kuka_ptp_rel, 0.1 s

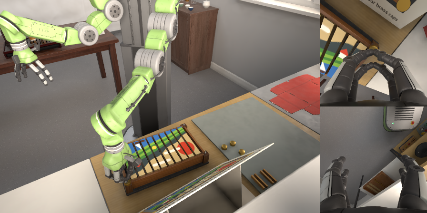R joints 35 -41 89 69 108 162 -17, 348 -387 234, 0 0 -100, 0 100 0, 126, tips 18 -74 147, 18 74 147, -18 74 147, -18 -74 147. L joints -4 37 11 43 144 111 -47, 637 161 87, 1 0 -100, 97 -25 0, 0, tips 19 4 146, 18 -6 146, -18 -5 146, -18 5 146. Torso joints 743. Base. Camera 1009 426 721, -75 -24 -61, -28 96 -3

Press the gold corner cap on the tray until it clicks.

R: PTP_REL {A1 0.10, A2 -0.24, A3 0.10, A4 0.18, A5 0.03, A6 0.01, A7 -0.09}
L: PTP_REL {A1 0.68, A2 -3.43, A3 3.49, A4 2.76, A5 -2.47, A6 4.21, A7 -4.05}
L: SET_thumb({thumb_x 0.0, thumb_y 4.0, thumb_z 2.0})
L: SET_index({index_x 0.0, index_y -4.0, index_z 2.9})
L: SET_middle({middle_x 0.0, middle_y -3.6, middle_z 3.2})
L: SET_ring({ring_x 0.0, ring_y 4.1, ring_z 2.3})
